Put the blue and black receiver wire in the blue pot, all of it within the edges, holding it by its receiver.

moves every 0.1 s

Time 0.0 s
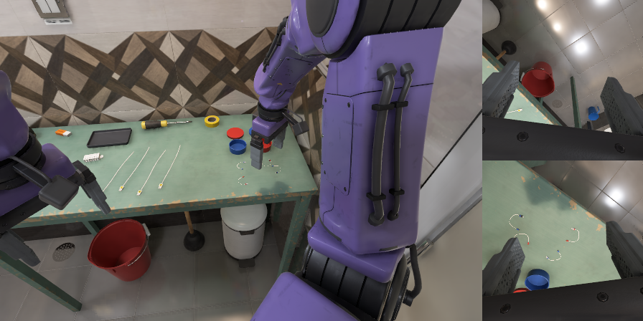C544 R517614374500600500438500421094e525509308 L435583298500600500438500421094e412529217

R500500500500500500491
R502502503500497500500
R506506508500492499478e494505509
R510511515500486498500e491508516
R513515520500481497487e489511521
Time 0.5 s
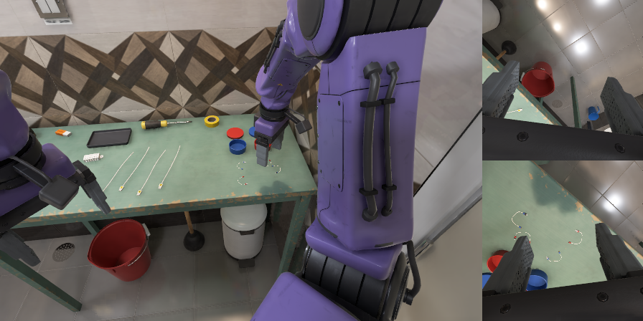C544 R519617377501600500447501415059e524510310 L435583298500600500438500421094e412529218

R514517522500479497500e496513524
R515518522500478497487e502514525
R515519522500477497500
R514520521500477497487
R513523519500477497500
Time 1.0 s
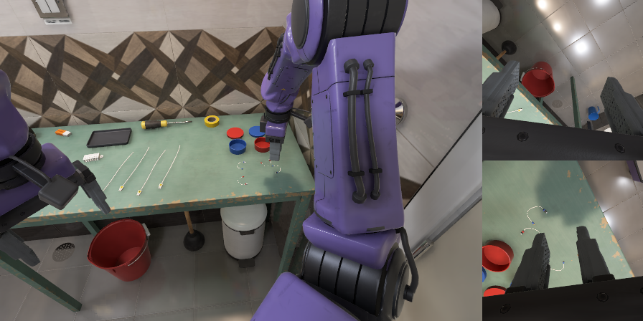C544 R526625387506600500478501402033e525516321 L435582298500600500438500421094e412529217

R511525517500478497493
R510527515500478497500
R508528513500477497500
R506528510500477497500
R504526507500477497500
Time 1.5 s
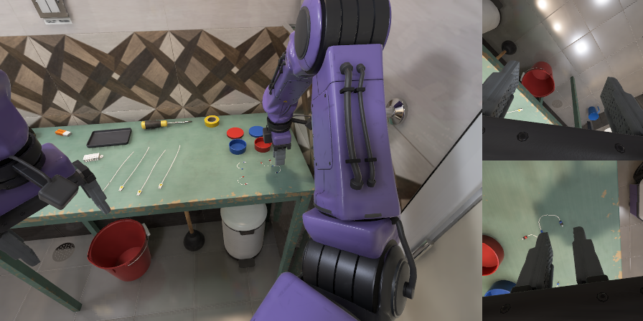C544 R529637393510600502512501401026e529523331 L435583298500600500438500421094e412529217

R502522503500480498500
R501517502500483498500
R500511500500488499500
R500506500
hold
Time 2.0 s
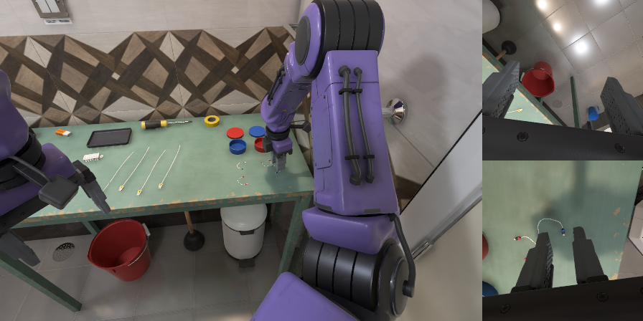C544 R530643393511599504532500405026e530527334 L435583298500600500438500421094e412529217

hold
hold
R500508500501500500497
R500515500
R500520500500499500497
R500518500
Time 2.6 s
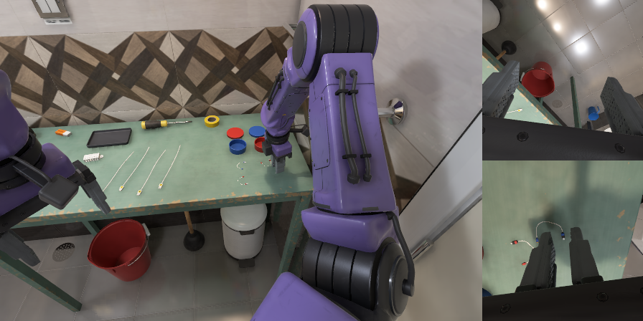C544 R530647394511599504533500405020e530529337 L435583298500600500438500421094e412529217

R500514500500500500497
R500509499
R500504499500500500497
hold
hold
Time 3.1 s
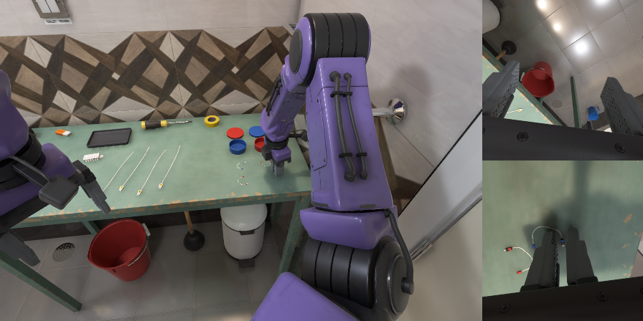C544 R530651393511599504533500406014e529531338 L435583298500600500438500421094e412529217

R500500500500500500497
R500500500501500500497
R500500500501500500497
hold
R500501501500500500497
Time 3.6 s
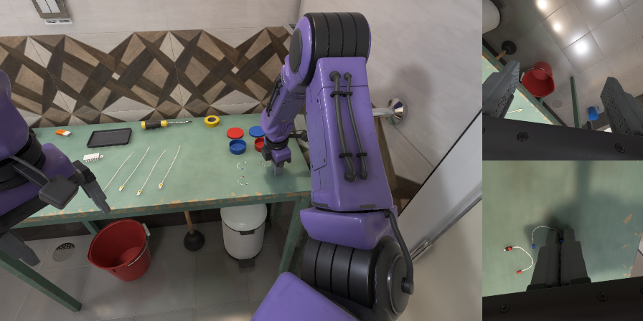C544 R530651394511599505533501406006e529531338 L435583298500600500438500421094e412529218

hold
R500500500
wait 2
R500496500500500500506
R500490500
R498479501
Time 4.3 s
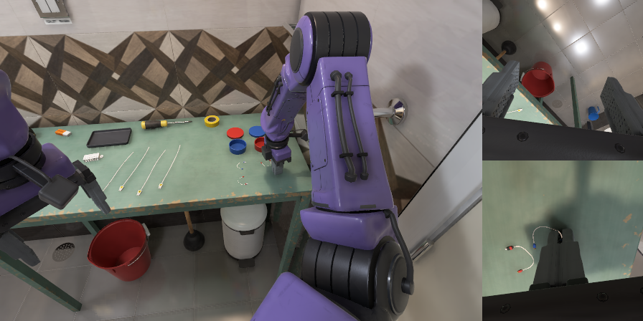C544 R530650393511599505533501406003e529530338 L435583298500600500438500421094e412529217

R495471504499500501500
R482472514498500502500
R469479526498500503500
R459489535498500504500
R455496539499500504500
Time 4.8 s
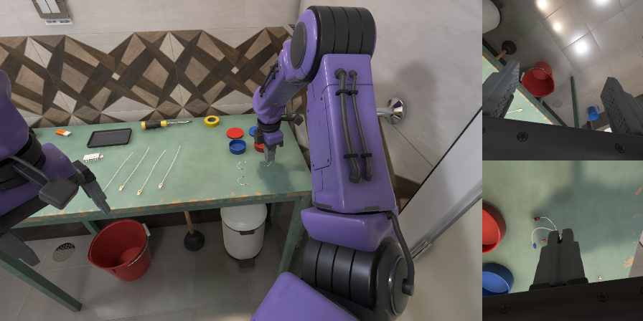C544 R521640401508600503533500406003e528530338 L435582298500600500438500421094e412529218

R454499540499500504500
R454500539499500504500
R457500536499500504500
R462501532499500504500
R471504525499500504500
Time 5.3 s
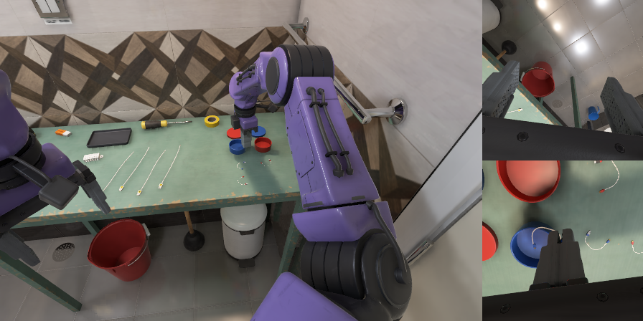C544 R502640417503600500533499406003e522545346 L436582298500600500438500421094e412529217

R479506518
R488505510
hold
hold
hold
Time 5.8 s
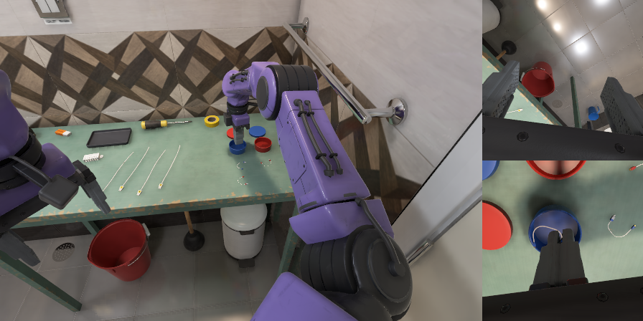C544 R497641422501600499533499406003e519553348 L435583298500600500438500421094e412529217

R500500500
hold
hold
hold
hold
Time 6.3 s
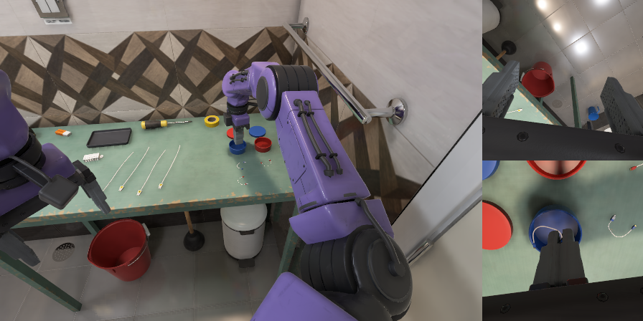C544 R497641422501600499533499406003e519553348 L435583298500600500438500421094e412529217

hold
hold
hold
R500503500500501501500
R500506500
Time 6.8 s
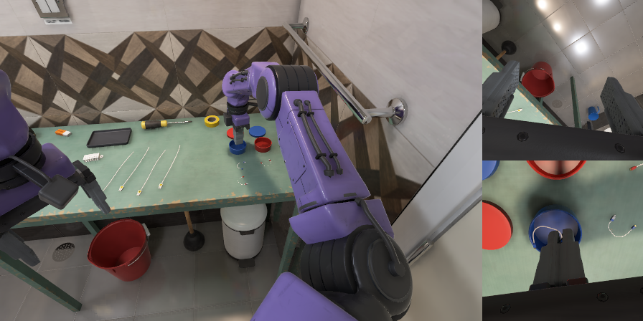C544 R497641422501600499533499406003e519553348 L435583298500600500438500421094e412529217

R500511500501500501500
R500514500
R500516500
R499515501
R499513501
